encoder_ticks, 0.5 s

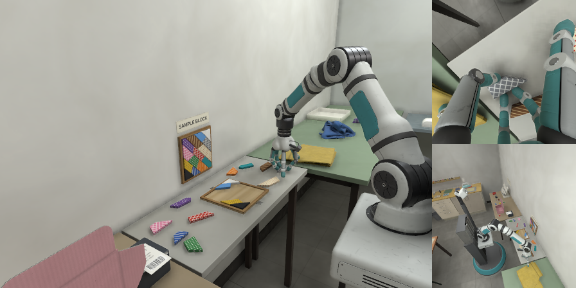R joints 37 36 90 0 54 -43, 526 -358 16, 0 0 -100, 100 10 0, 33, tips 0 -24 147, 110 -36 132, 14 20 147, -14 20 146, -112 -36 130. Torso joints 412. Base. Camera 48 778 542, 57 -76 -32, -81 -59 -4
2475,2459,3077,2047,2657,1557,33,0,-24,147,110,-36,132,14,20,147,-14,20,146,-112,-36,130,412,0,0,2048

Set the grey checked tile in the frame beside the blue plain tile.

2461,2355,3162,2045,2587,1499,18,0,-21,145,106,-34,135,12,18,145,-13,18,146,-109,-35,133,412,0,0,2048
